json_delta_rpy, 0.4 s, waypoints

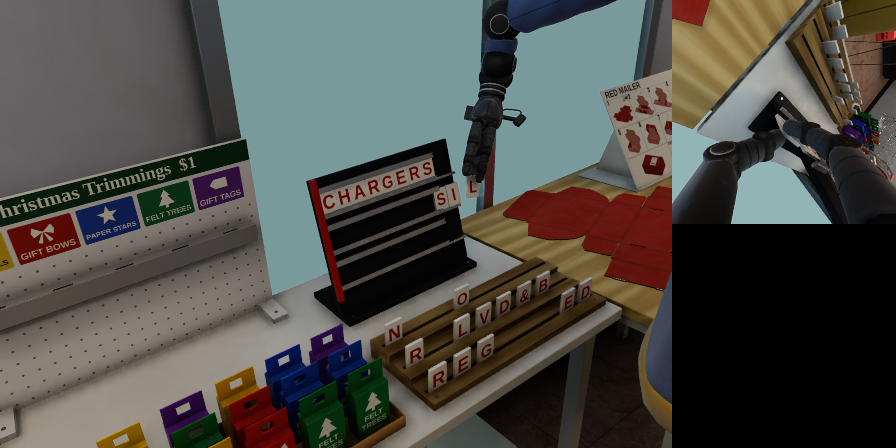R 735 -484 177, -14 54 -83, -49 69 53, 22, tips 0 -9 175, 15 8 176, -15 62 178. Camera 78 490 627, 69 -58 -43, -67 -74 -9

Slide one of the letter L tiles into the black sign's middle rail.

{"arm": {"position": {"x": 3.1, "y": 7.7, "z": 0.0}, "rotation": {"roll": 0.3, "pitch": 0.9, "yaw": -0.5}, "grip": 0.05, "thumb": {"thumb_x": 0.0, "thumb_y": 10.6, "thumb_z": -4.7}, "index": {"index_x": 0.0, "index_y": -17.1, "index_z": -8.6}}}
